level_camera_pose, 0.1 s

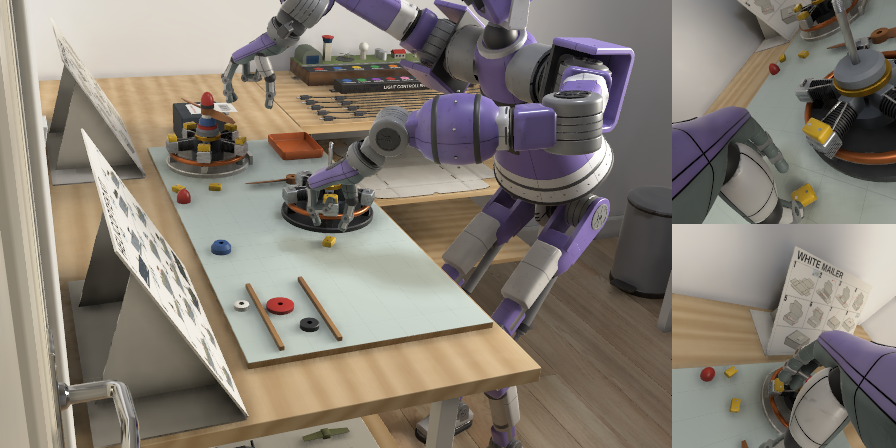R -145 461 1540, 0 100 0, -93 0 37, 66, tips 15 6 125, 23 88 126, 6 87 125, -10 40 66. L 23 615 1317, 0 100 1, 94 0 -34, 20, tips 15 -22 124, 15 -71 126, 6 -44 74, -10 -40 66. Base. Camera 675, 2 43 90, 100 -6 0
R464615635500600500407500537066t500500500i500500500m500500500r500500500 L506654579500600501594500466020t500500500i500500500m500500500r500500500 B500500500

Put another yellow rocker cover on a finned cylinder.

R464615635500600500407500537067t500499500 L506654579500600501594500466019t500498500i499502499
